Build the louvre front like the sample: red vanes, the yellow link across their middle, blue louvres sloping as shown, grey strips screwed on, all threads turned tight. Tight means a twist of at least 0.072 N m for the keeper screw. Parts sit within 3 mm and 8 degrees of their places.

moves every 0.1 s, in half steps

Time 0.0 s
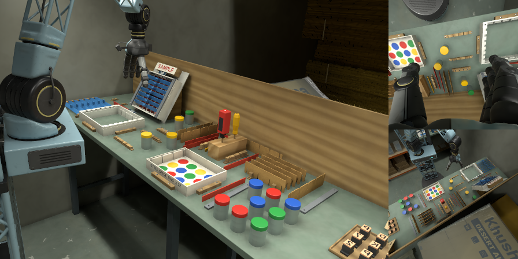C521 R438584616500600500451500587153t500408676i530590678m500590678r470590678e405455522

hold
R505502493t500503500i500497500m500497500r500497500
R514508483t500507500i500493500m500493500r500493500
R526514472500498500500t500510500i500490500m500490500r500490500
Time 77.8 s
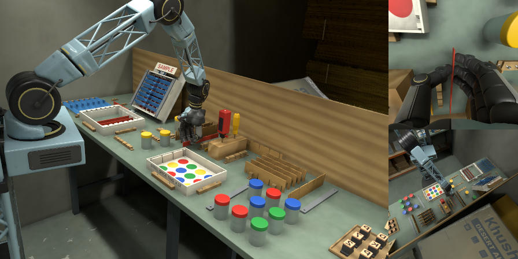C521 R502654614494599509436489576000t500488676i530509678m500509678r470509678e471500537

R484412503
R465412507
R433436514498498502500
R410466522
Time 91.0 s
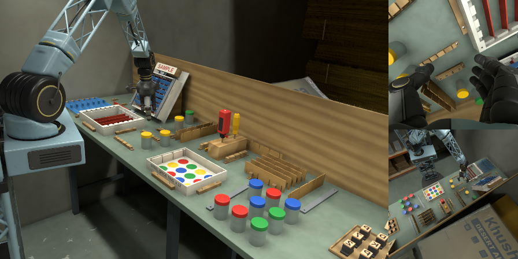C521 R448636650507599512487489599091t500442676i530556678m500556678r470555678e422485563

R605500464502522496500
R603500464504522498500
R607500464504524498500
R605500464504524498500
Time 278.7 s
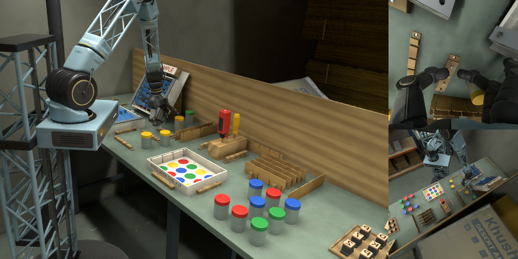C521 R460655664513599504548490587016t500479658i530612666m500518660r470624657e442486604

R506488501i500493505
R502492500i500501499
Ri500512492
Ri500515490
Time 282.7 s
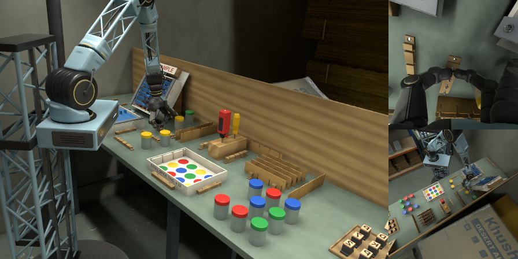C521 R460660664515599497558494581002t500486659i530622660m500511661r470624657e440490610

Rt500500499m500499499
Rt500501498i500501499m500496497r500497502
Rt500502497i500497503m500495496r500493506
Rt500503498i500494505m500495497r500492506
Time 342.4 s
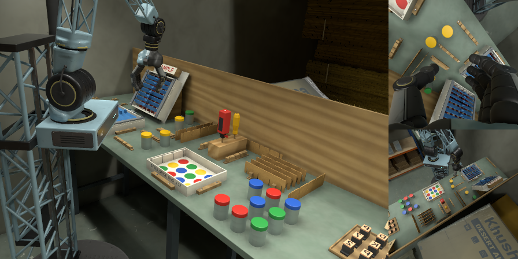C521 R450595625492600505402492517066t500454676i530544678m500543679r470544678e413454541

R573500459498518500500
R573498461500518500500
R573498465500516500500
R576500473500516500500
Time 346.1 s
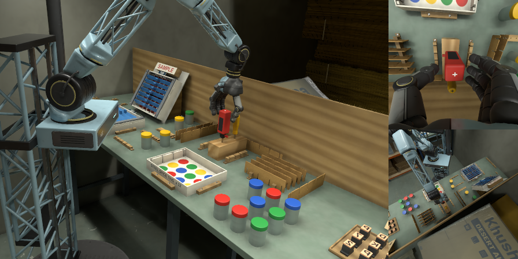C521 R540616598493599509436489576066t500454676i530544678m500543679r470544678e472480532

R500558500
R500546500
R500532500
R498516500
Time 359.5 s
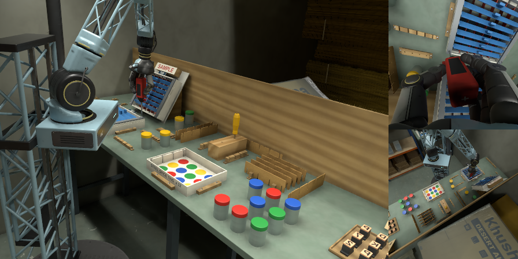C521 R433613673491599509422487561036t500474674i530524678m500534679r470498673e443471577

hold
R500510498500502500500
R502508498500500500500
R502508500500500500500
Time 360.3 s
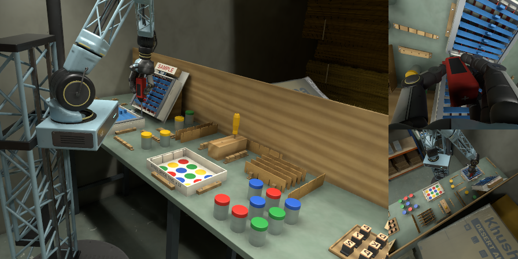C521 R433613673490599509420487558036t500474674i530525678m500534679r470498673e443471576

R502498500500498500500
R502496500500496500500
R500492500
R500488500500496500500
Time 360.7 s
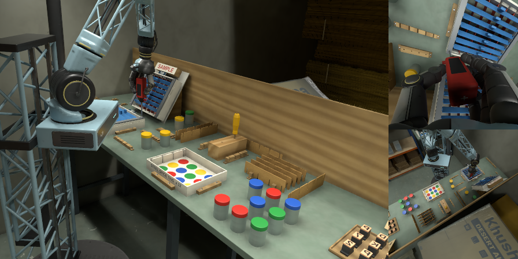C521 R433613673490599509418487556037t500474674i530524678m500533679r470498673e444471576

R500486498500496500500
R500484498
R498482500
R500486500
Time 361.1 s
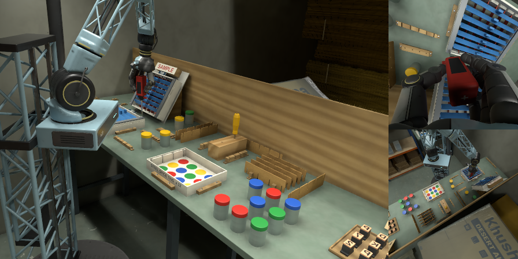C521 R433610673490599509417487555037t500474674i530524678m500533679r470498673e443470575

hold
hold
hold
R500484498
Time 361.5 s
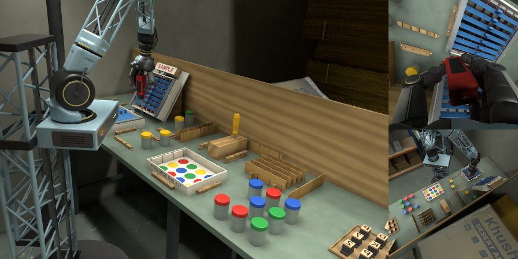C521 R433609673490599508417487555037t500474674i530524678m500533679r470498673e443470575

R496472500
R484466518
R467470539500502500500
R449482561500506500500
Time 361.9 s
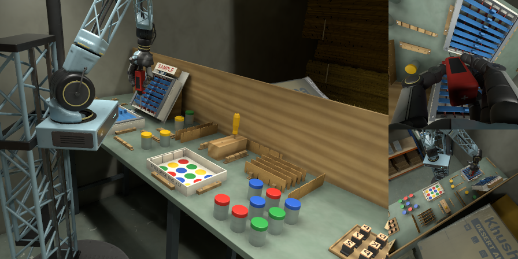C521 R430603677490599509418487555037t500474674i530524678m500533679r470498673e441469575

R436492574502508500500
R431496581502508500500
R433498580502506502500
R433498580502506502500
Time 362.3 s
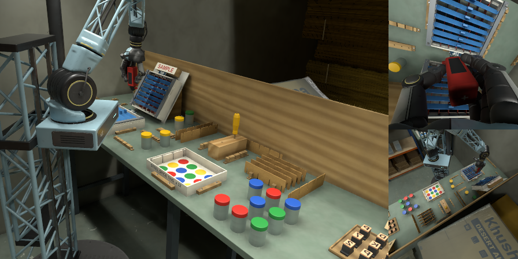C521 R416603694490599509421486559037t500474674i530524678m500533679r470498673e438474588

R433498580502508502500
R429498581502508500500
R431498581502506500500
R433496578502506502500
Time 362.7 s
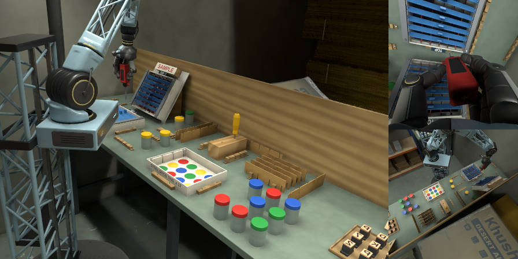C521 R402603711490599510424486563037t500474674i530524679m500533679r470498673e433481603

R437498576504508502500
R446506565
R454512550502504500500
R476518528
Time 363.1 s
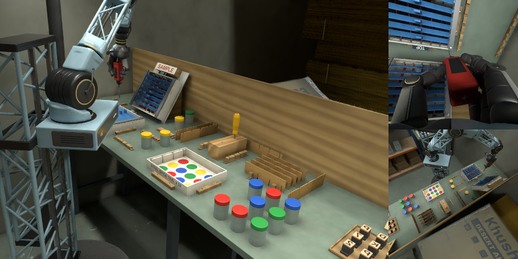C521 R390604725490599511427486567037t500474674i530524679m500533679r470498673e427489615

R493522509
R502512498
hold
R500498498502500502500
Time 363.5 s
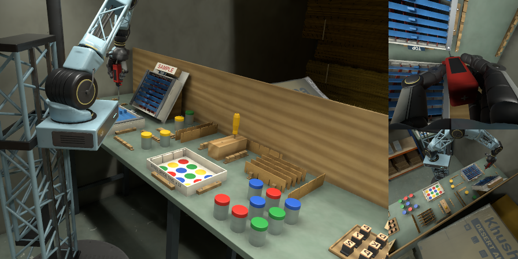C521 R389608727491599511427485567037t500474674i530524679m500533679r470498673e426491617

R500498498
hold
hold
hold
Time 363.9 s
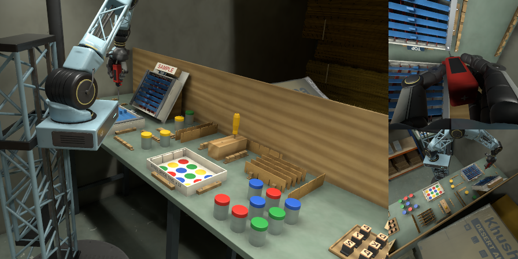C521 R389608726490599512427484567037t500474674i530524679m500533679r470498673e427491617

R497500492
R495504486
R493506487
R493506489
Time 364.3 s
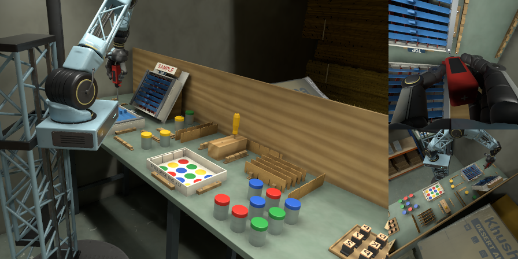C521 R388609724490599512427484567037t500474674i530524679m500533679r470498673e426490616

R495506492
R500504496
R502504500
R500506500
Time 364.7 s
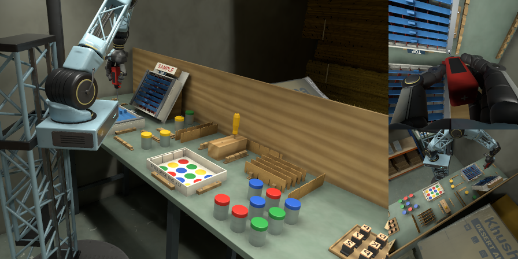C521 R387611724490599512427484567037t500474674i530524679m500533679r470498673e426490616

R500504500
R500500500
R502498500t500520492i500487496m500480495r500501501
hold
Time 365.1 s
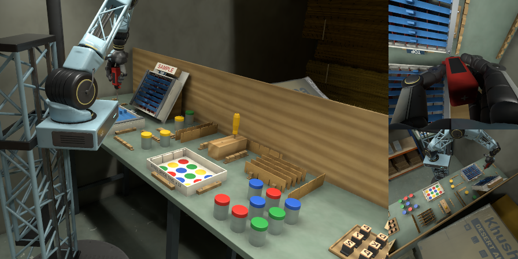C521 R387612724490599512427484567037t500474674i530525679m500533679r470498673e426490617

hold
hold
R500492500
R500486500
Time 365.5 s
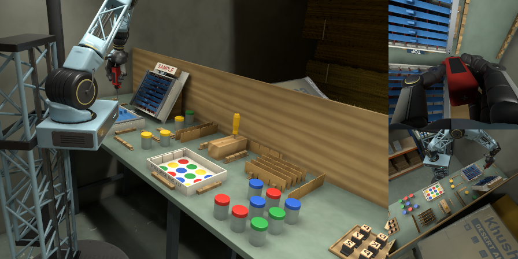C521 R387611724490599512427484567037t500474674i530525679m500533679r470498673e426490617

R502484500
R502484502
R505486508
R507488509
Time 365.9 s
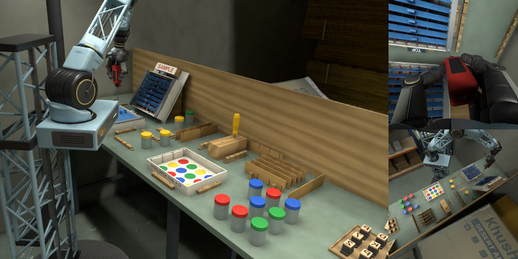C521 R388608725490599512427484567037t500474674i530525679m500533679r470498673e426490616

R507492505
hold
hold
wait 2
R495502494
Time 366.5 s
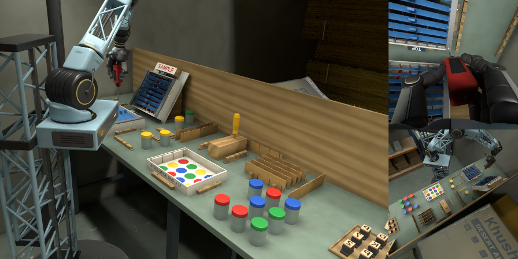C521 R389608726490599512427484567037t500474674i530525679m500533679r470498673e427490617

R491504489
R491506487502502500500
R495506488
R497508494
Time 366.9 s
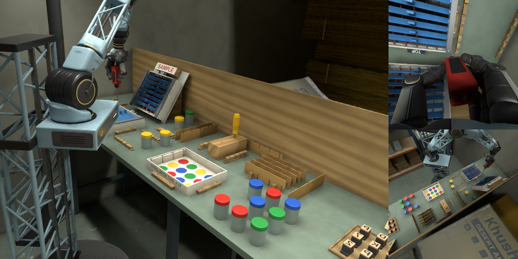C521 R387610724490599513428484567037t500474674i530525679m500533679r470498673e426489616

R500508498
R500508498
R500506498
hold
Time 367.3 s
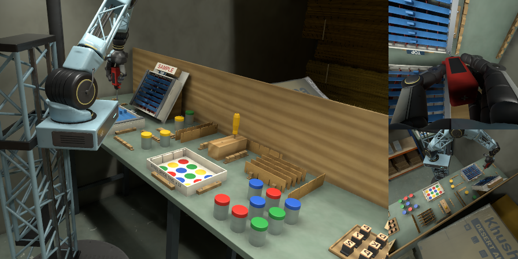C521 R387612724490599513428484567037t500474674i530525679m500533679r470498673e426490617

hold
hold
hold
hold
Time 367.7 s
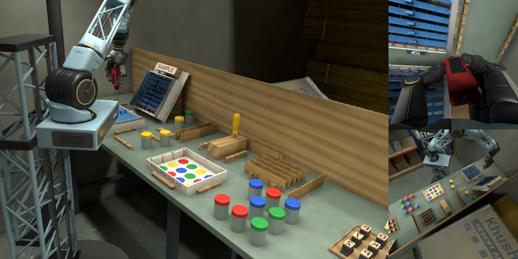C521 R387612724490599513428484567037t500474674i530525679m500533679r470498673e426490617

hold
hold
R500502498
R500508500
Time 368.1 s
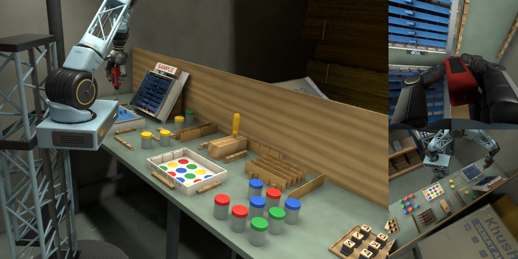C521 R387612724490599513428484567037t500474674i530525679m500533679r470498673e426490617

R500510500
R500512498
R500514498r500499500
hold
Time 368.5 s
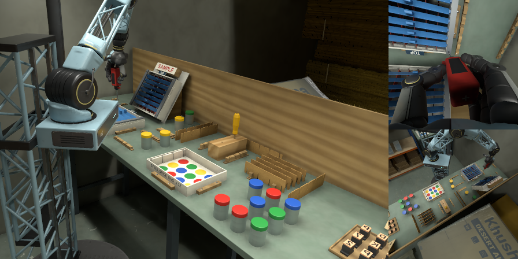C521 R387613724490599513428484567036t500474674i530525679m500534679r470498674e426490617

hold
hold
R502514498
hold
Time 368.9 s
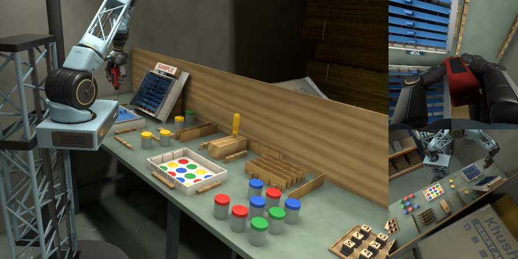C521 R387613724490599513428484567036t500474674i530525679m500534679r470498674e426490617

hold
hold
hold
hold
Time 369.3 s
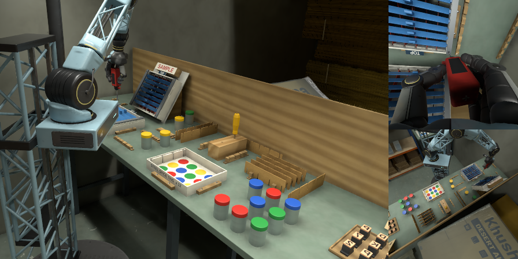C521 R387613724490599513428483567036t500474674i530525679m500534679r470498674e426490617

hold
hold
hold
hold
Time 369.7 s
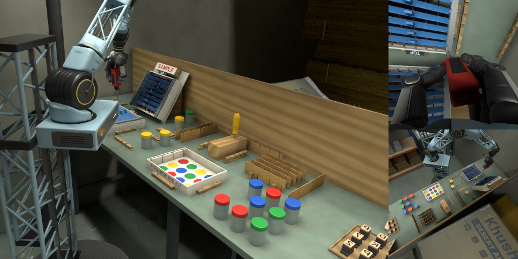C521 R387613724490599513428483567036t500474674i530525679m500534679r470498674e426490617

R500512500
hold
hold
R502512498
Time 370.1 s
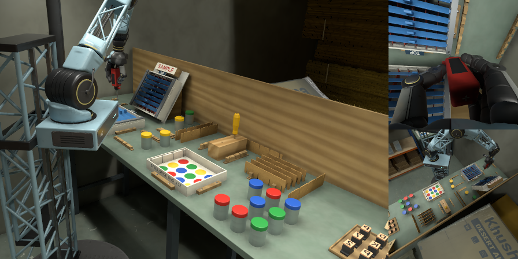C521 R387613724490599513428484567036t500474674i530525679m500534679r470498674e426490617

Rt500519493r500499499
hold
R500512500
hold
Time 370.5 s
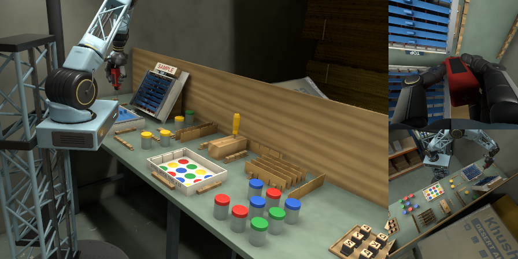C521 R387613724490599513428483567036t500474674i530525679m500534679r470498673e426491617

R502512498
R502514498
hold
hold
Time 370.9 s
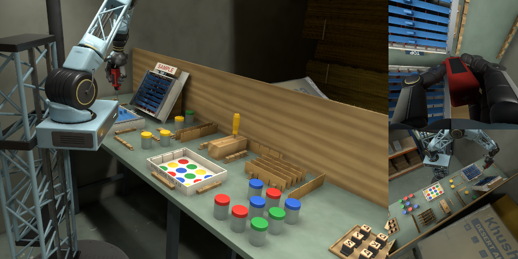C521 R387614724490599513428483567036t500474674i530525679m500534679r470498673e426491617

hold
hold
hold
R502514496m500478494r500497498
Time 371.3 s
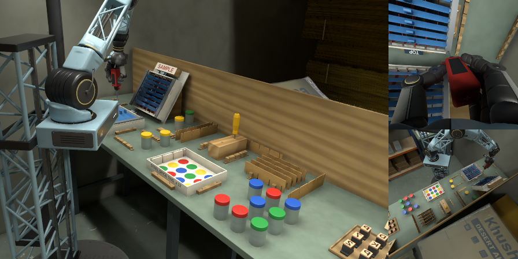C521 R387614724490599513427483566036t500475674i530525679m500534679r470499674e426491617

hold
hold
R502512496498502500500
R502510498498500500500
R502508498498498500500
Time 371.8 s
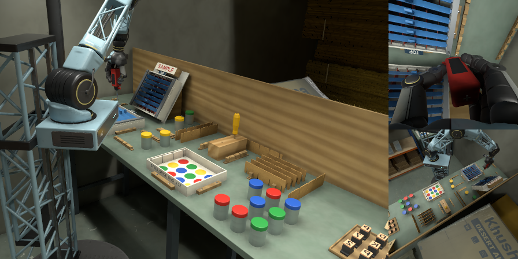C521 R387614724489599513426484565036t500475674i530525679m500534679r470498673e427491617

R502506498500498500500
R502504498500498500500
R502502498500498500500
R500502498498498500500
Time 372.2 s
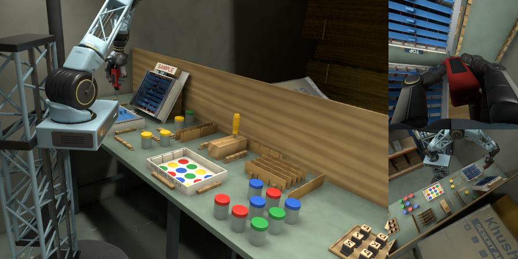C521 R387614724489599513424483563036t500475674i530525679m500534679r470497673e428491617

R500500498500496498500
R500496500500496498500
R500494500500496500500r500499500
R500490500500496500500
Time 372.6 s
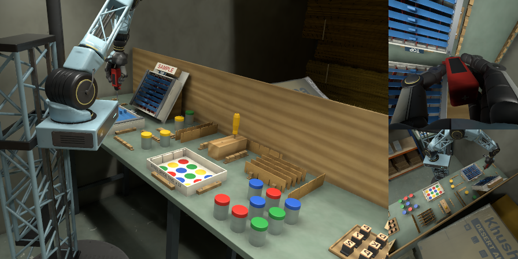C521 R387613724489599512423484561036t500474674i530525679m500534679r470497673e428492617

R500484498500496500500
R500480498
R500480500
R500486500
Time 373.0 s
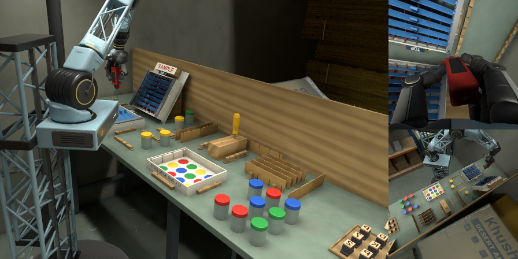C521 R387610724489599512421484560036t500474674i530525679m500534679r470497673e428491616

hold
hold
hold
R500482498
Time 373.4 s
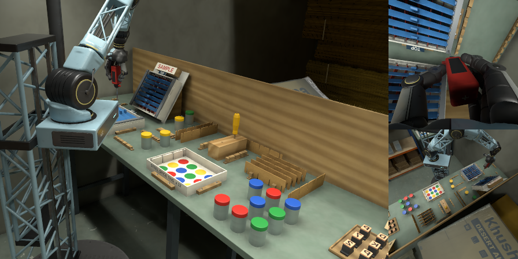C521 R387610724489599511421484560036t500474674i530525679m500534679r470497673e428490616

R495468494
R478464478
R454472458500498500500
R428482440500496500500
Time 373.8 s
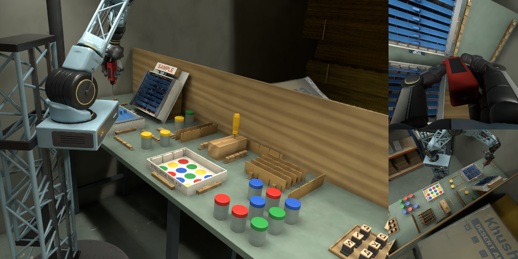C521 R381603718488599512421484559036t500474674i530525679m500534679r470497673e426486612

R415492429
R411498426498498502500
R411498426498496502500
R413498426
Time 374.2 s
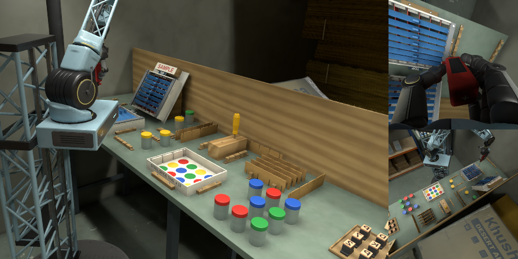C521 R362603703488599511420483557036t500474674i530525679m500534679r470497673e418478606

R413498426500496500500
R424502435
R441510447498498502500i500487497r500501500
R467520471498498502500
